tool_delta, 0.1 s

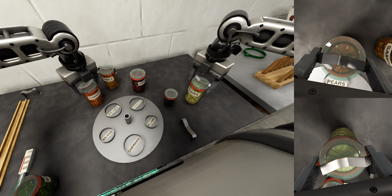R 227 301 317, 0 100 1, 57 1 -82, 81. L -257 310 311, -17 98 14, 59 -1 81, 81. Base. Head -20 52. Camera 424, 0 78 62, 100 0 0

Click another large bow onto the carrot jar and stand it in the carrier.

R500498498500500500490 L498499511500498500490
